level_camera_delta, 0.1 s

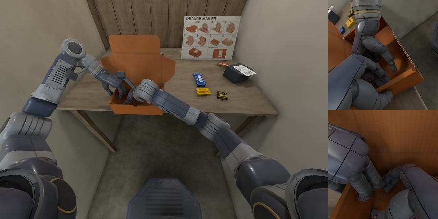R -196 415 418, -68 74 1, 15 13 98, 45, tips 15 17 125, 23 76 125, 6 76 125, -10 40 66, -22 39 60. L -244 387 416, -8 100 1, -100 -8 0, 13, tips 16 -34 123, 23 -61 124, 6 -63 124, -10 -43 56, -22 -42 51. Base. Head 0 50. Camera 443, 0 76 64, 100 0 0

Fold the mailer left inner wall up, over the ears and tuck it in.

R488501501500500500501t500500500i500499500m500500500r500500500l501500499 L496507500499499490487t503471486i498513495m499515493r500500500l500500500 B500500500
